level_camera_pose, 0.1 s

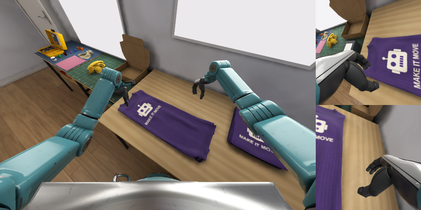R 265 507 482, 6 95 -32, -26 32 91, 57, tips 15 11 124, 21 83 125, 4 83 125. L -195 508 426, 12 95 -30, 26 -32 -91, 56, tips 15 -12 124, 22 -83 126, 4 -83 125. Base. Head 0 52. Camera 656, 0 79 62, 100 0 0
R566627370506595468474532591057t500500500i500500500m500500500 L451627357512595470526468409056t500500500i500500500m500500500 B500500500 E500500

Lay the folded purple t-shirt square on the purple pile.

R560628370506596473465527590064t500497500i500503500m500503500 L458628352514596476535472411064t500504500i500497500m500497500
